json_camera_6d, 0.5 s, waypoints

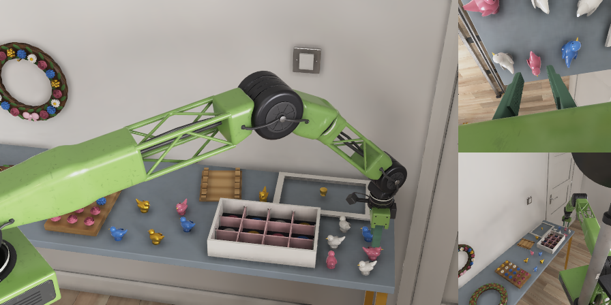R 421 252 1878, 2 83 56, 13 -56 82, 44. Base. Camera 1339, -2 -83 -56
{"arm": {"position": [0.421, 0.252, 1.878], "rotation": [-0.992, -0.059, 0.115, 0.129, -0.555, 0.822], "gripper": 0.044}, "base": [0.000, 0.000, 0.000]}

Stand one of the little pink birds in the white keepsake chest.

{"arm": {"position": [0.423, 0.300, 1.912], "rotation": [-0.987, -0.076, 0.139, 0.158, -0.553, 0.818], "gripper": 0.044}, "base": [0.000, 0.000, 0.000]}
